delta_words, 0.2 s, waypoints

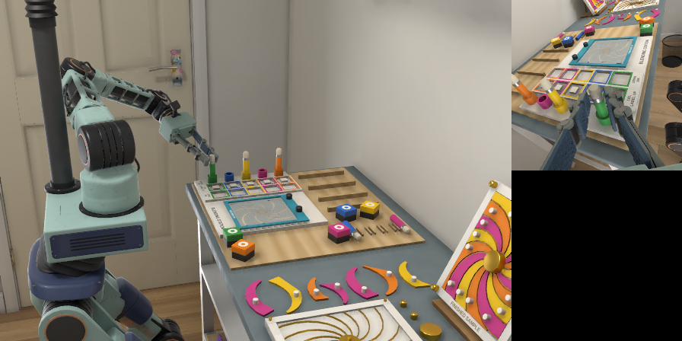R -144 651 1748, 64 42 -64, -71 1 -71, 25. Base. Camera 747, 0 37 93, 100 0 0

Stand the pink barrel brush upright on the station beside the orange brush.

R left 2 up 5 away 1
